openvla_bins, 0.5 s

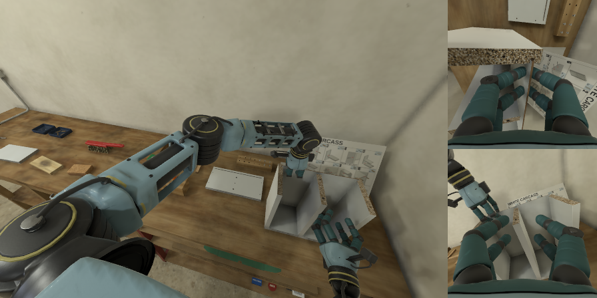R 329 212 502, 33 -63 71, 90 44 -3, 40, tips 18 -28 131, 19 28 131, -19 28 131, -19 -28 131. L 271 88 669, 15 57 81, 19 -82 55, 0, tips 19 13 129, 19 0 128, -19 -2 128, -19 11 129. Base. Head 34 43. Camera 790, 0 -73 -68

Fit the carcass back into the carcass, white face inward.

128 128 128 128 128 128 91 128 128 128 128 128 128 128 128 128 128 128 128 128 128 128 128 128 128 15 128 135 130 128 117 131 128 116 132 128 138 132 128 128 128 128 128
